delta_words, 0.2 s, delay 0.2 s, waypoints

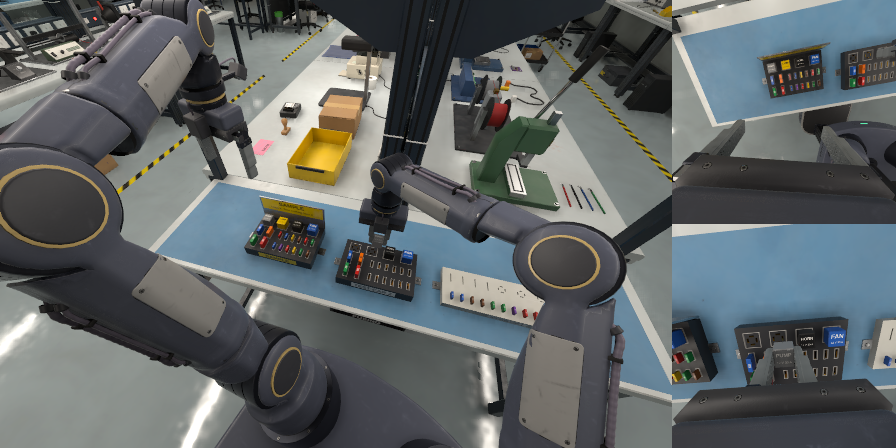R 116 550 421, 0 100 0, 96 0 -27, 27. L -218 312 437, 0 100 0, 85 0 -52, 110. Base. Camera 650, 0 76 65, 100 0 0

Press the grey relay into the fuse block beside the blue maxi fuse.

R left 46 down 14 away 14 tipaway 0 close 27 L right 0 B500501500
